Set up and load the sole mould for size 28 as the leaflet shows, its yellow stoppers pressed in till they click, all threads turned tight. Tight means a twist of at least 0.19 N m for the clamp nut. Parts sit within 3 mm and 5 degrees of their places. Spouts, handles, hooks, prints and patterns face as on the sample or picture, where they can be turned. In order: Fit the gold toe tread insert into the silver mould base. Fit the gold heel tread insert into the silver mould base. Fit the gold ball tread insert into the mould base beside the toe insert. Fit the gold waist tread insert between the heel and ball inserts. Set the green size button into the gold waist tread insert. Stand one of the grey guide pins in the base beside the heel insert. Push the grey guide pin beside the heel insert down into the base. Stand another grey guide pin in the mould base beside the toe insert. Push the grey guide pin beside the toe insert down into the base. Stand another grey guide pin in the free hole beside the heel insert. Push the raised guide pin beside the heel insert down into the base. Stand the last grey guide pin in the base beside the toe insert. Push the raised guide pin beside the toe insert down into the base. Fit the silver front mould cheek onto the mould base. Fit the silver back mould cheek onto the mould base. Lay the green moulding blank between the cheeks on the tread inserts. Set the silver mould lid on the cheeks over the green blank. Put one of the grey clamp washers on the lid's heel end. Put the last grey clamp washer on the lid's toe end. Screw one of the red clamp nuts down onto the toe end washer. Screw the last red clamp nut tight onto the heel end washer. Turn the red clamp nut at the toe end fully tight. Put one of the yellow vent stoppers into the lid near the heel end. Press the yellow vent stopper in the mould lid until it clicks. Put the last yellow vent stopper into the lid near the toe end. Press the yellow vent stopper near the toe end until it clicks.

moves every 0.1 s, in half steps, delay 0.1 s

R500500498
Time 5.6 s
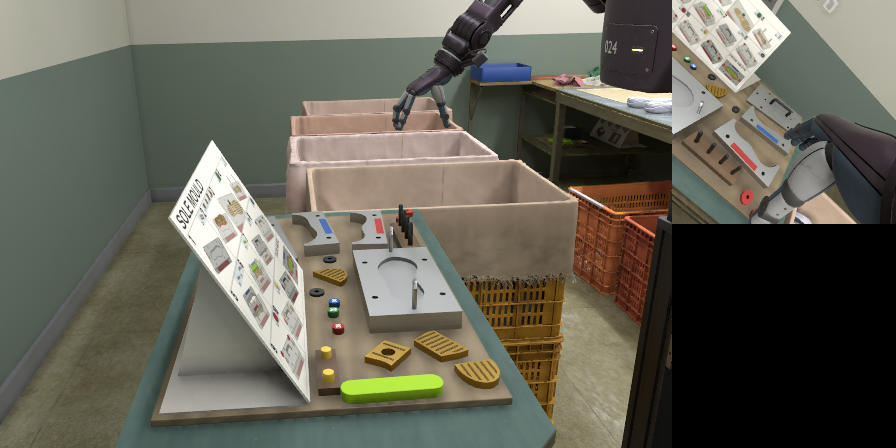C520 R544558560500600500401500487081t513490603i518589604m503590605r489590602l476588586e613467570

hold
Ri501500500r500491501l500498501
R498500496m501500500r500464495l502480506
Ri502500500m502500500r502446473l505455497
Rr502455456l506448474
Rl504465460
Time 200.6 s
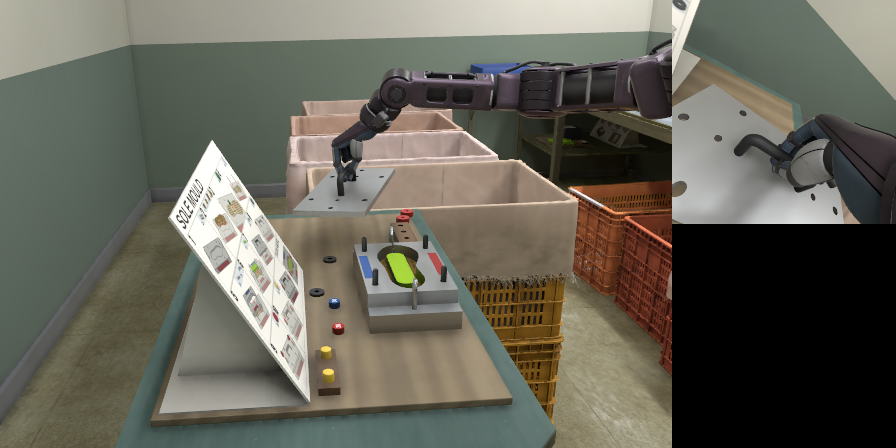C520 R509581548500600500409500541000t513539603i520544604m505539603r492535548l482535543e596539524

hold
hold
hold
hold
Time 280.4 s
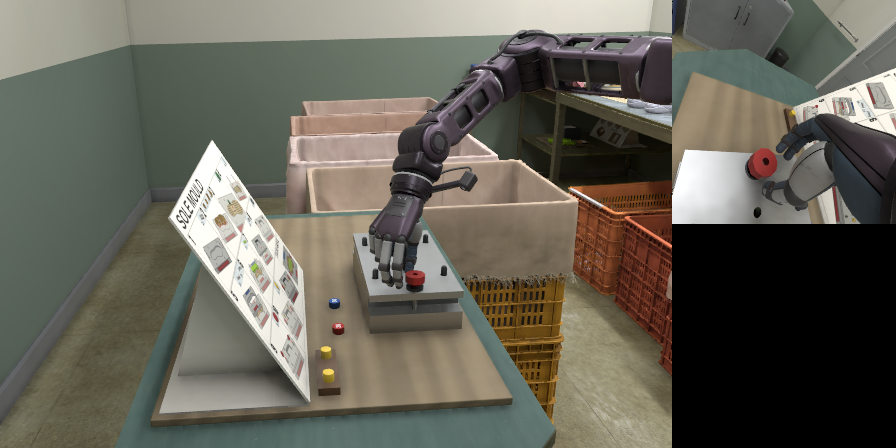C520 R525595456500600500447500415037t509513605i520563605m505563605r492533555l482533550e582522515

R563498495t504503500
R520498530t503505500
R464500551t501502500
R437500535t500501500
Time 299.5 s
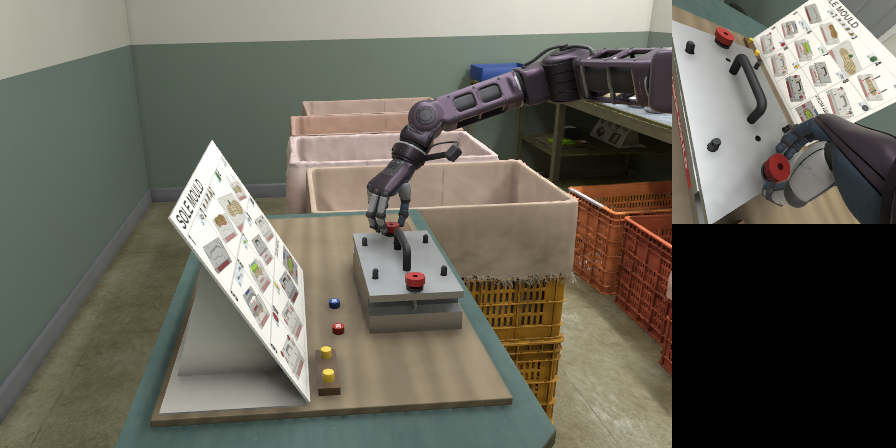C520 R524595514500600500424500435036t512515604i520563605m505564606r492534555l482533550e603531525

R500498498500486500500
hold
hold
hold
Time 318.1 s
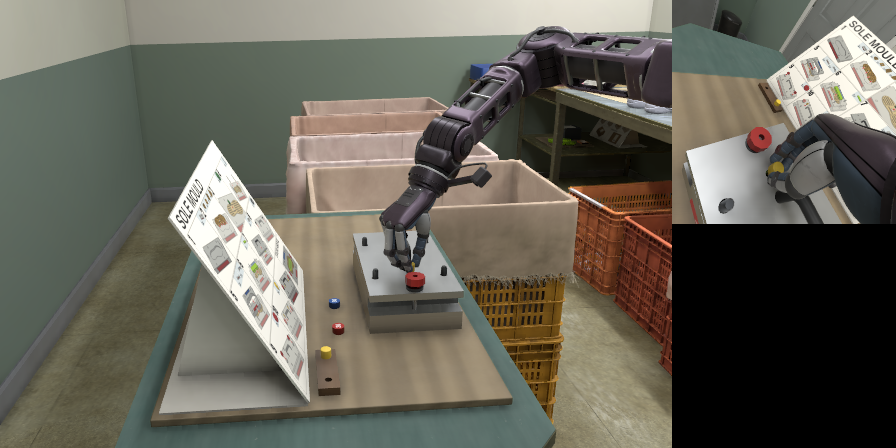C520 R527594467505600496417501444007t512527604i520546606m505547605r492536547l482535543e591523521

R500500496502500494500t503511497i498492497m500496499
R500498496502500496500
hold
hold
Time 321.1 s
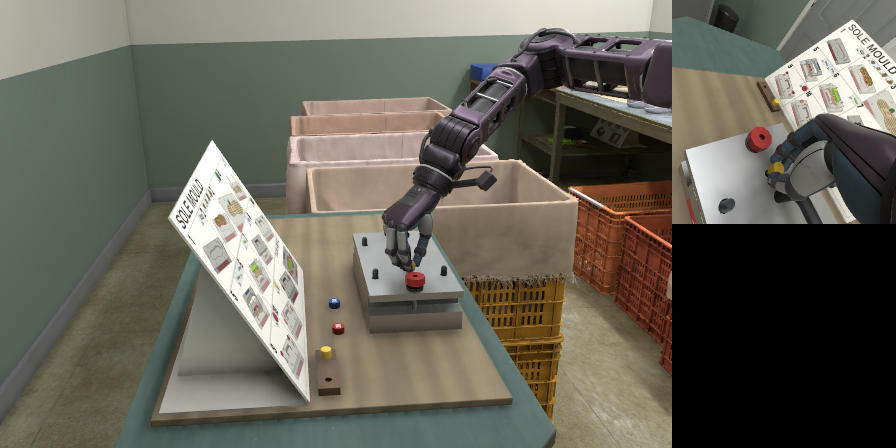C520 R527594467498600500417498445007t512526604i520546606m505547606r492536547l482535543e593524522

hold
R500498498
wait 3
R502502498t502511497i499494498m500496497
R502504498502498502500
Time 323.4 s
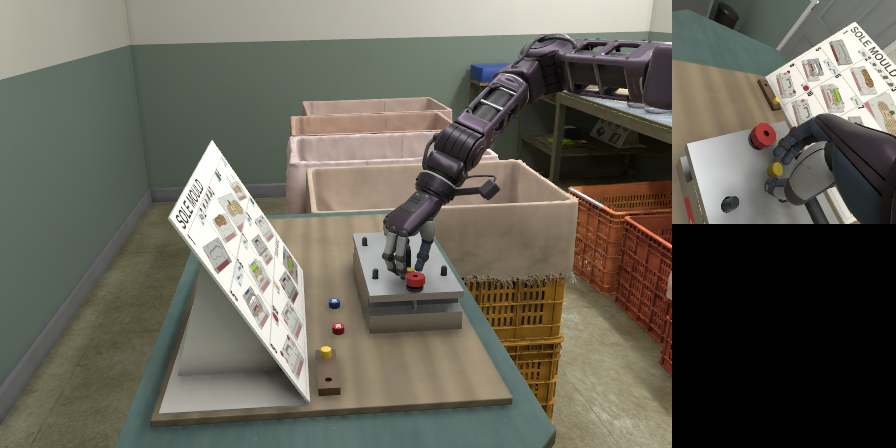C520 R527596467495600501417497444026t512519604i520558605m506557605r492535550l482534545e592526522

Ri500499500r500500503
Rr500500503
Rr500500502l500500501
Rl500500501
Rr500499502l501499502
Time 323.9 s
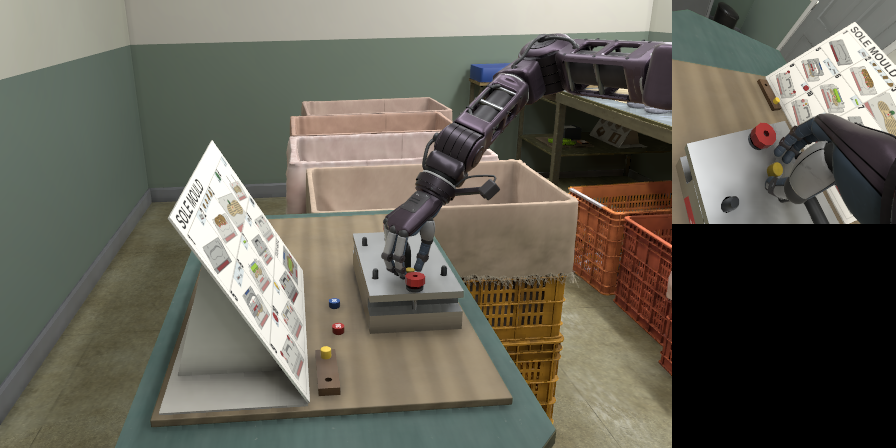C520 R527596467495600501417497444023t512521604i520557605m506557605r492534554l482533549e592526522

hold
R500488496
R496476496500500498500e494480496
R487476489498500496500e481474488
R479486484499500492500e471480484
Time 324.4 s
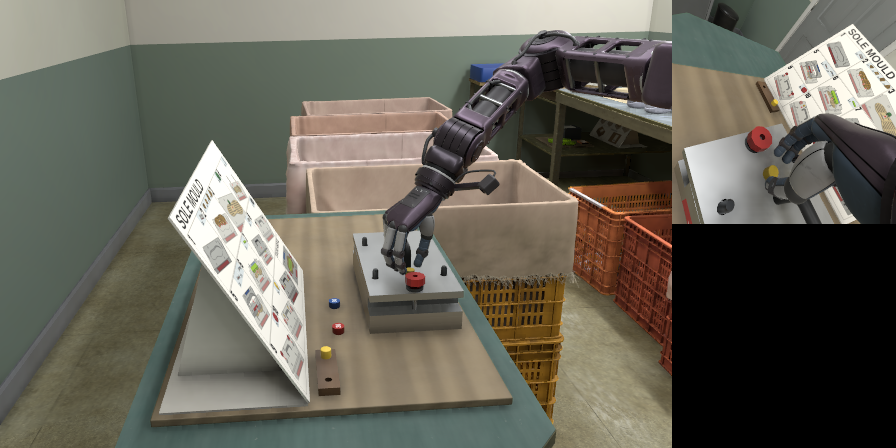C520 R526593467497600501417498444023t512521604i520557605m506557605r492534555l482532550e591523521

R479498486e475492486
R487506491500500496500
R494508496
R500510498
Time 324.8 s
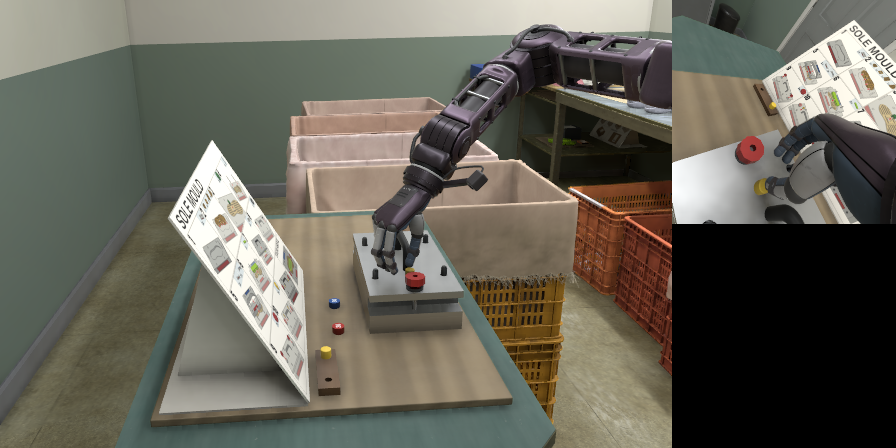C520 R523594465500600500417500444023t512521604i520557605m506557605r492534555l482532550e587522519

R502510498
R502510498
R502512498
R500516498
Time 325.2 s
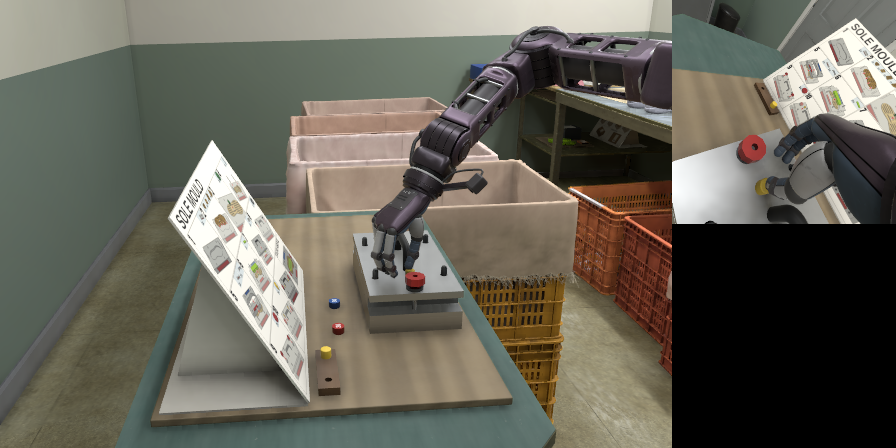C520 R523594465500600500417500444023t512522604i520557605m506557605r492534555l482532550e587523519

R500518498t501500501
R500522500
hold
Rt502500501
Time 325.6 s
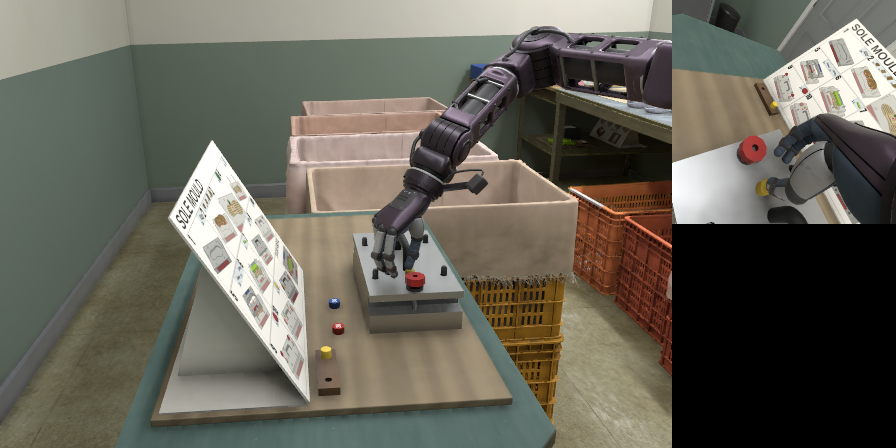C520 R523594464500600501417500444023t511522604i520557605m506557605r492534555l482532550e587523518

Rt503500501
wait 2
R500496498t504498501i500502500m500502500
R497470494500502500500t504497501
R476458476500512500500
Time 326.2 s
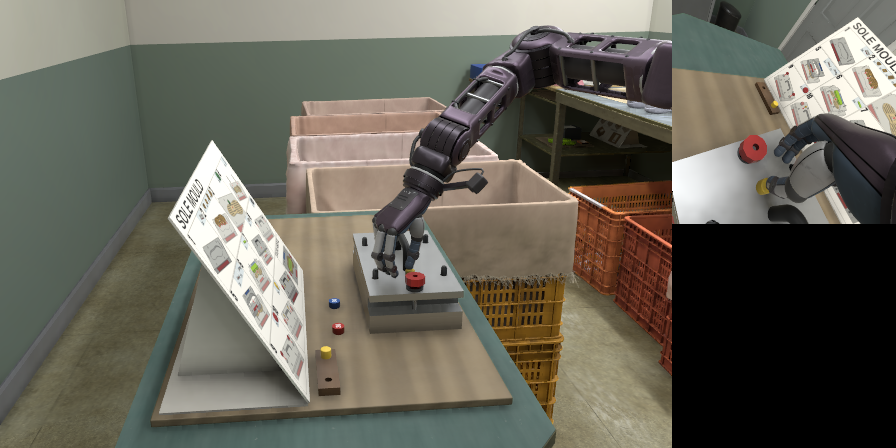C520 R523593464501600501417501444025t514520605i520558605m506559605r492534555l482532550e587522518

R457462456502522500500t499499500
R441486433502530498500
R434508422500534498500e415512433
R433528416500536498500e414522423
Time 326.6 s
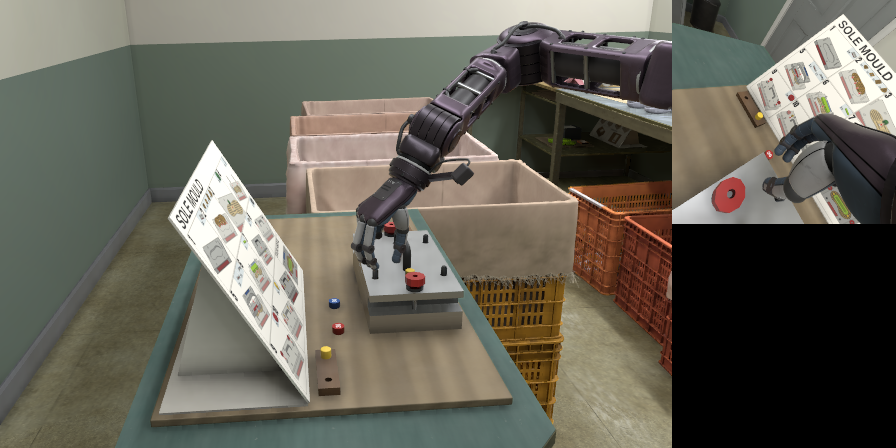C520 R513589454502600501409503459027t513519605i520559605m506559605r492534555l482532550e575521510

R434538418500536502500
R440550421500536504500
R442552427500536504500
R449550436500532504500
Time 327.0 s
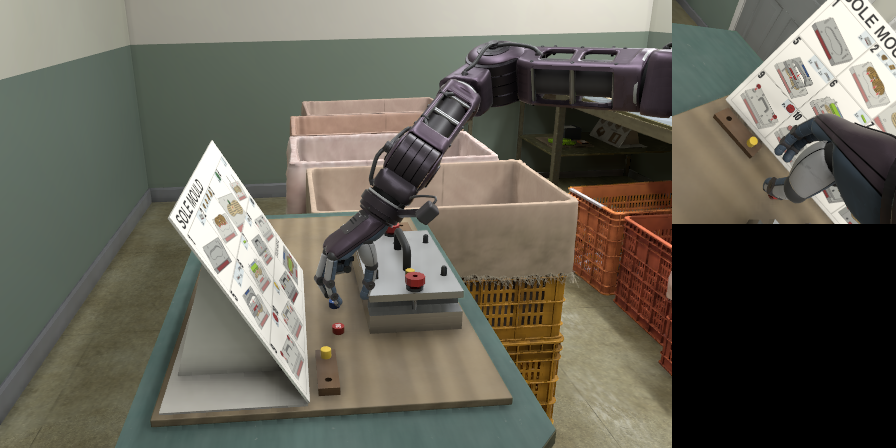C520 R501598439502600500402502482027t513519605i520559605m506559605r492534555l482532550e561529494

R458542446500524504500
R475534466500514504500
R489528483
R498516494
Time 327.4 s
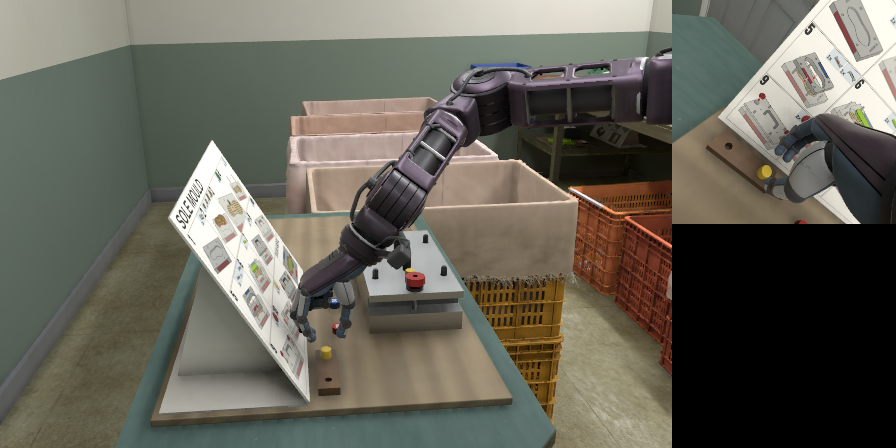C520 R495605432501600500400501494027t513519605i520559605m506559605r492534555l482532550e556537485

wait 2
R502500498
hold
R502506500
R502514498
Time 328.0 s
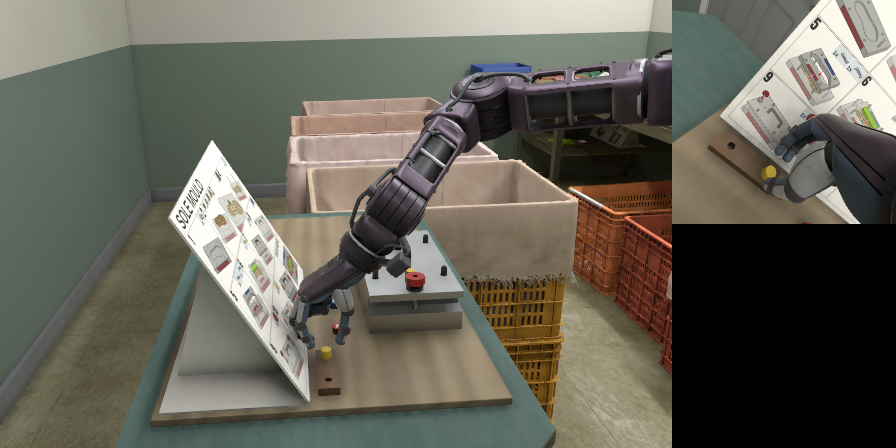C520 R494606432500600500400500494027t513519605i520559605m506559605r492534555l482532550e556537484

R502520498500502502500
R502520498
R502516500
hold
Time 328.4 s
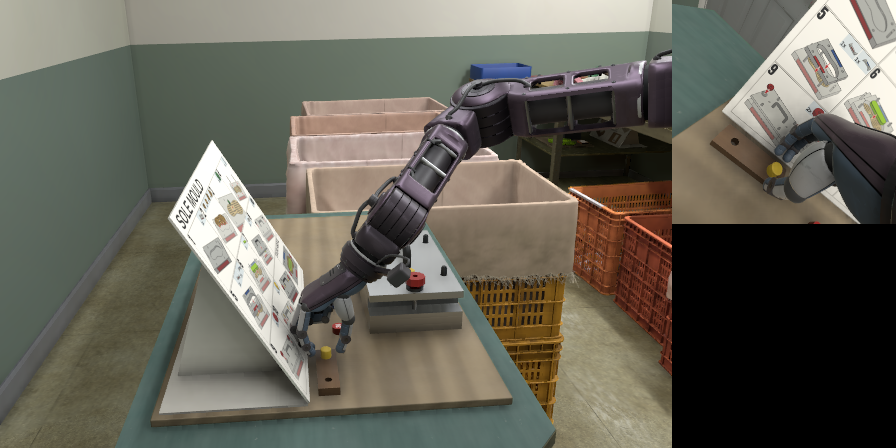C520 R495610432499600500400499494027t513519605i520559605m506559605r492534555l482532550e557540484

hold
hold
Rt499507499i500495500m500496500
hold
Ri500495500m500496500
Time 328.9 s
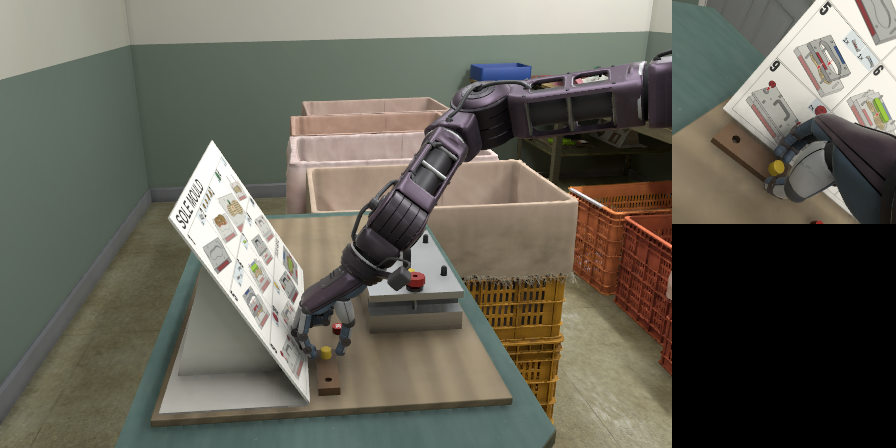C520 R495610432499600500400499494020t513524604i520556605m506556605r492534555l482532550e557541484

Rt500504500i500495500m500496500
Rt500503500i500495500m500496500
Rt500503500i500495500m500496500
Rt500504500i500495500m500495500
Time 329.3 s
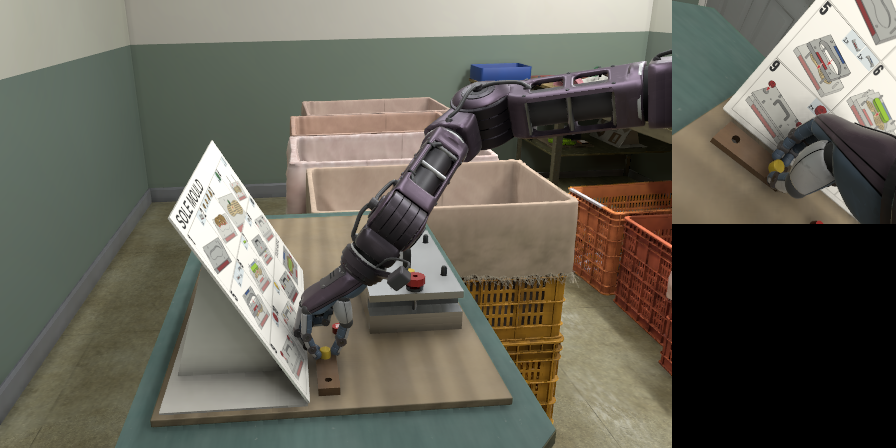C520 R495610432499600500400499494011t512527604i520551606m506552605r492534555l482532550e557541484

Rt500499500i500499500m500495500
Rm500495500
Rt501504499i499497499m500499500
Rt501511497i499494498m499499498r500500498l500501499
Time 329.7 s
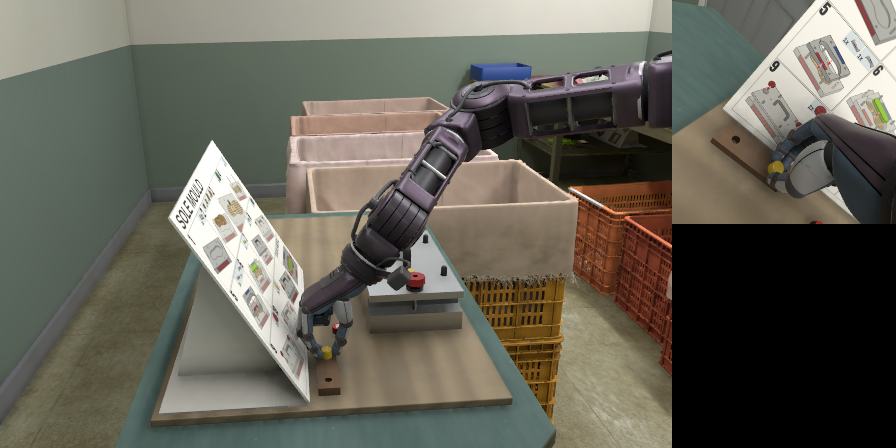C520 R495610432499600500400499494010t512526605i520549606m506548606r492534555l482532550e557541484

Rt501509498i499495499m499500499l500500498
Rt501509498m500499499r500500497
Rm500498499l500500498
Ri499495498m500497499r500500498l501500498
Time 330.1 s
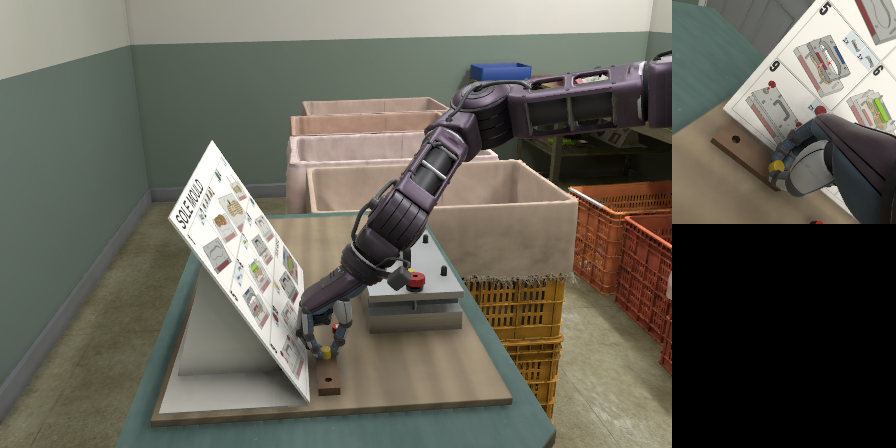C520 R495610432499600500400499494008t512529604i520549606m505549605r492534553l482533548e557541484

Rr500500498
Ri499494498r500500498l500500498
R500496498r500500498
R500486498l500500498
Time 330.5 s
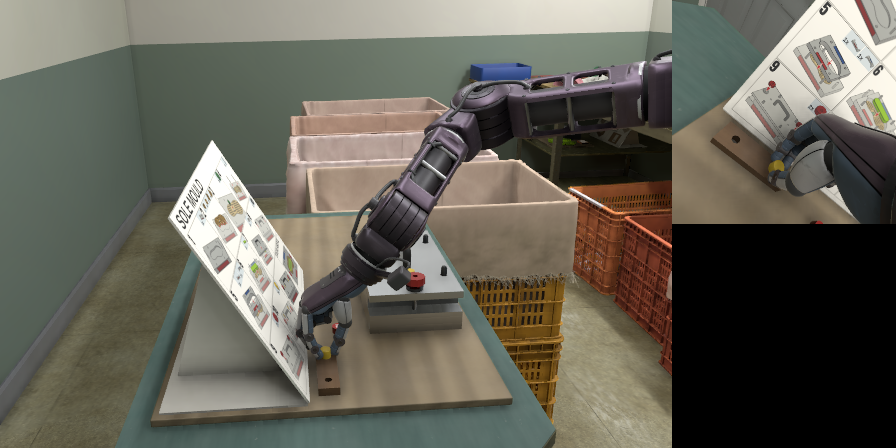C520 R495610432499600500400499494008t512528605i520549606m505549605r492533550l482533546e557541484

R502472500r499501498l500501499
R509454517t501509497l500501499
R515442539l500501499
R520440570500500498500r500501499l500501499e533450567
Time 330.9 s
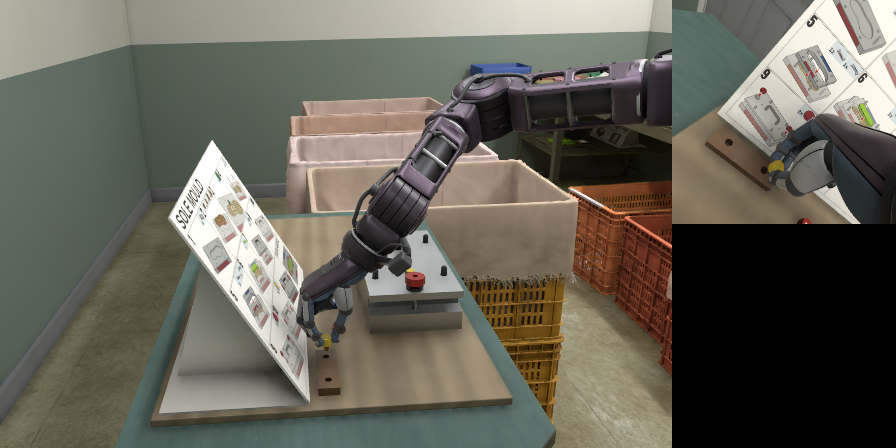C520 R496603436499600500400499494008t512529604i520549606m505549605r491534549l482534544e558536489

R527446590t501509497m500497498r500501499l500501499e546452578
R531452605498500496500t501510497i498493497m500496498r500501499l500501499e555454583
R533458605498498496500r500501499
R537466607
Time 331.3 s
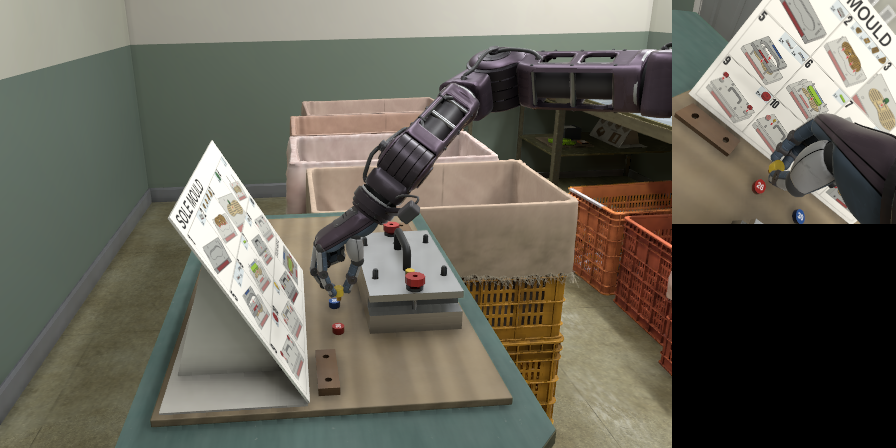C520 R501593455501600499400501494007t512529604i520549605m505549605r492535548l482535543e568527504

R537472607500498496500t502510497r500501499
R539478612500500496500e577480565
R537480611500500496500e574480554
R537478611500500496500e574484548
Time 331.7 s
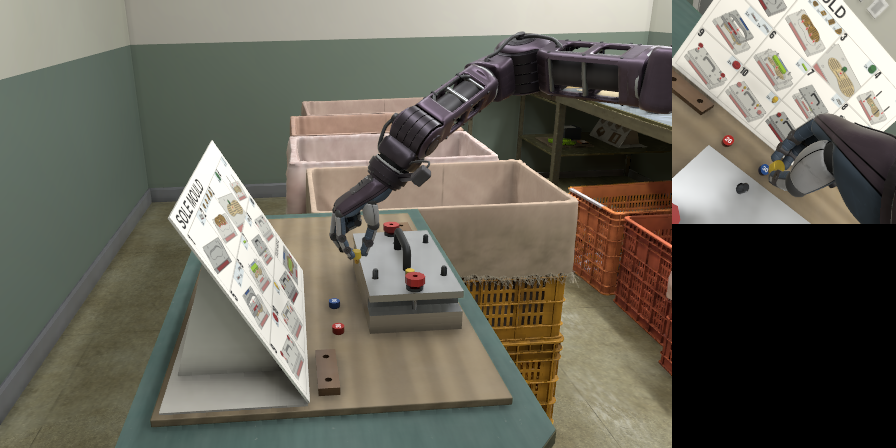C520 R509589476503600499400503493007t512529604i520549605m505549605r492536547l482535543e583523516

R535478611e575486542
R533476611
R535476607
R544484596502500504500
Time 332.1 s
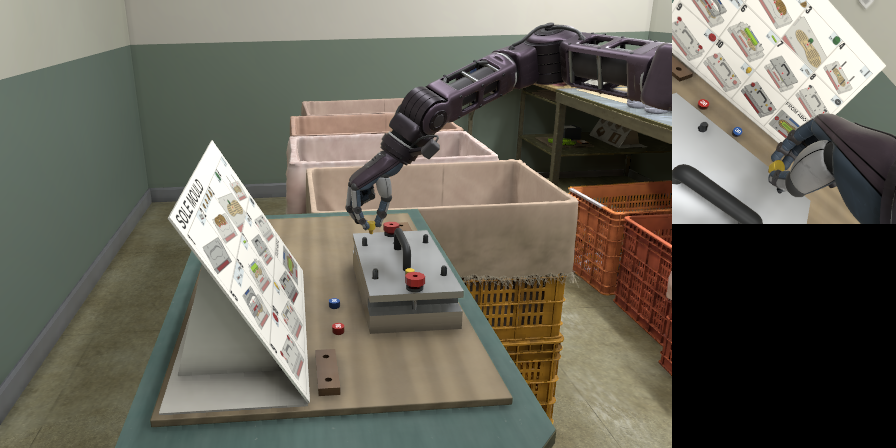C520 R515585497504600498400504493007t512529604i520549605m505549605r492536547l482535543e597522523

R554498575499500508500
R550524528499500508500
R537544487500500506500
R520548474
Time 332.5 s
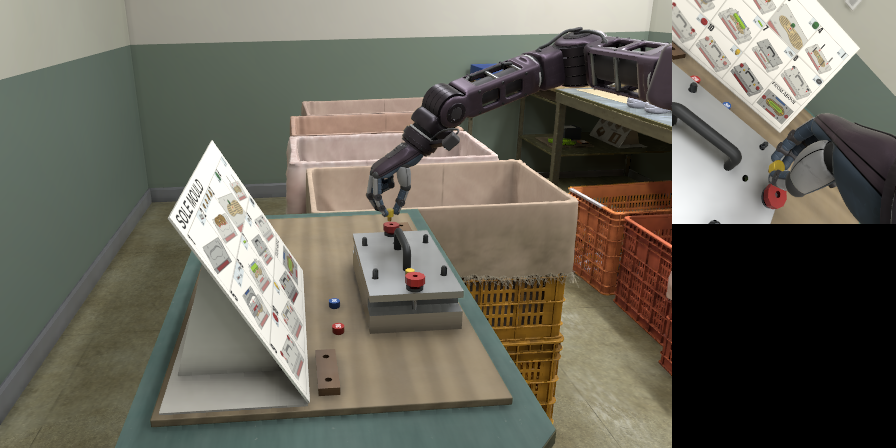C520 R524588506499600498400499493007t512529604i520549605m505549605r492536547l482535543e609525527

R507538483
R502522494
hold
hold
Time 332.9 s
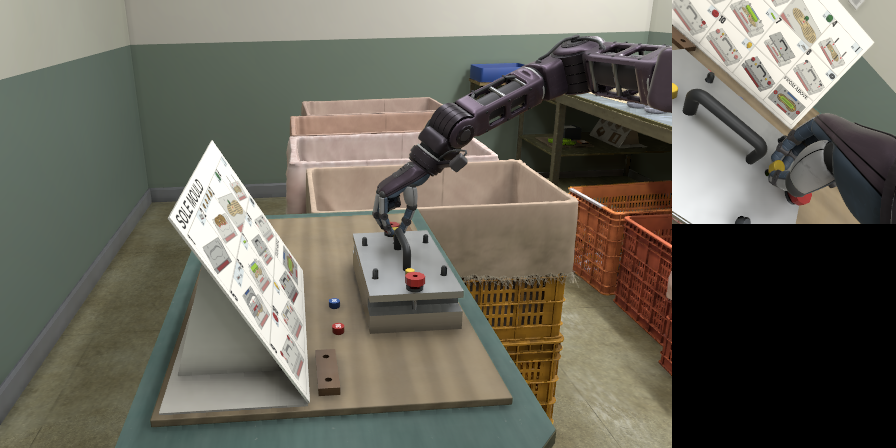C520 R525593504499600498400499493007t512529604i520549605m505549605r492536547l482535543e609527527

hold
hold
R500498498
R498498498
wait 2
R500498498
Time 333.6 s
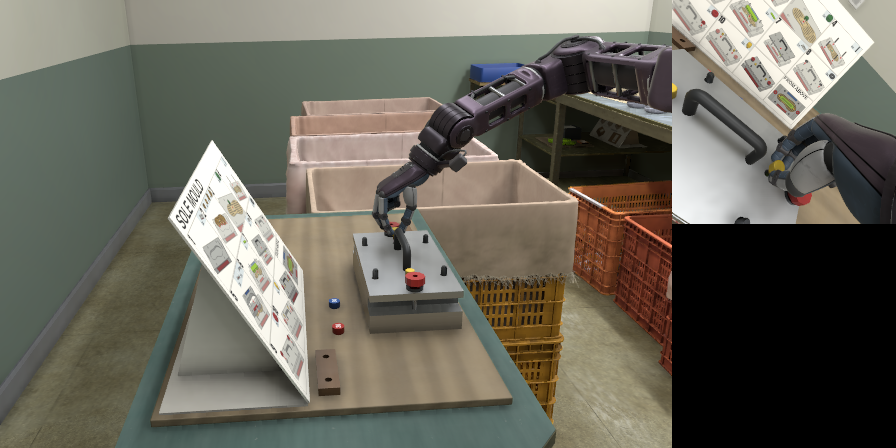C520 R525593504499600498400499493007t512529604i520549605m505549605r492536547l482535543e608527527

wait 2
R502504500
R502506500
R502506500
hold
